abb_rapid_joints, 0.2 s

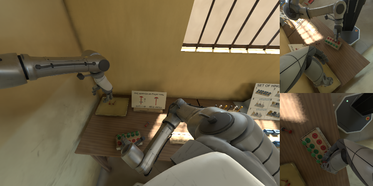R joints 35 39 -101 127 -6 -91 -70, 424 -126 914, 94 -2 -34, -34 1 -94, 6, tips 16 37 134, 25 59 136, 7 60 135, -11 46 60. L joints 103 16 -92 78 110 -71 -58, 623 -102 1154, 38 38 -85, 61 58 53, 55, tips 13 -15 134, 25 -86 136, 7 -86 135, -11 -44 71. Torso joints 898. Base. Head -34 43. Camera 124 -49 1602, 60 -41 -68, -57 -82 0
T_ROB_R: MoveAbsJ [35.2,39.3,-100.9,126.6,-5.5,-91.4,-70.5], vmax, fine, tool0;
T_ROB_R: g_MoveTo 6.3;
T_ROB_R: Set_thumb [16.3,37.0,134.5];
T_ROB_R: Set_index [25.2,59.1,136.0];
T_ROB_R: Set_middle [6.9,59.9,135.4];
T_ROB_R: Set_ring [-10.8,46.2,60.0];
T_ROB_L: MoveAbsJ [102.6,15.7,-92.1,78.3,110.2,-71.0,-58.2], vmax, fine, tool0;
T_ROB_L: g_MoveTo 54.6;
T_ROB_L: Set_thumb [12.8,-15.4,133.9];
T_ROB_L: Set_index [25.5,-86.2,135.6];
T_ROB_L: Set_middle [7.0,-86.1,135.3];
T_ROB_L: Set_ring [-11.1,-43.6,71.0];
Set_torso [898.4];
Set_base [0.0,0.0,0.0];
Set_head [-34.5,43.0];

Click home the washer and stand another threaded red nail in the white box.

T_ROB_R: MoveAbsJ [37.0,40.4,-97.7,129.0,4.6,-90.1,-72.5], vmax, fine, tool0;
T_ROB_R: g_MoveTo 12.5;
T_ROB_R: Set_thumb [15.8,32.0,134.5];
T_ROB_R: Set_index [24.7,65.0,136.0];
T_ROB_R: Set_middle [6.9,64.9,135.5];
T_ROB_R: Set_ring [-10.8,45.8,61.5];
T_ROB_L: Set_thumb [12.6,-15.8,134.2];
T_ROB_L: Set_index [25.6,-86.0,135.3];
T_ROB_L: Set_middle [6.9,-85.9,135.3];
T_ROB_L: Set_ring [-11.1,-43.8,71.0];
